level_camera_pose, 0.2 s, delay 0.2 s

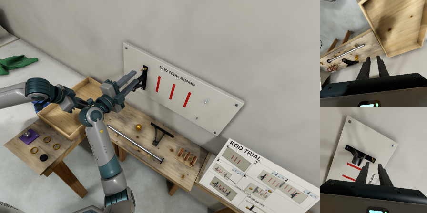R -37 567 584, 52 1 86, -27 -95 17, 34. L -258 755 543, 46 81 36, -62 0 78, 25. Base. Camera 951, 11 79 60, 99 -14 0
R491642396552501586473405517034 L436689386546581536438500578025 B500500500

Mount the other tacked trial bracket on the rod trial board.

R484641385552500585473405517034
